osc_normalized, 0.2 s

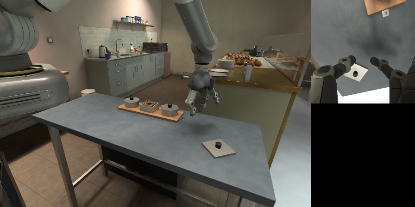R 645 -160 974, -1 0 -100, 100 5 -1, 37, tips 0 -31 176, 30 125 157, 0 29 178, -30 124 157. Base. Camera 77 -549 1271, 59 71 -38, 77 -64 0

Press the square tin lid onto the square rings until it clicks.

[-0.050, -0.280, -0.028, 0.000, 0.000, 0.000, 0.52, 0.000, 0.000, 0.000, 0.000, 0.000, 0.000, 0.000, 0.000, 0.000, 0.000, 0.000, 0.000, 0.000, 0.000, 0.000]
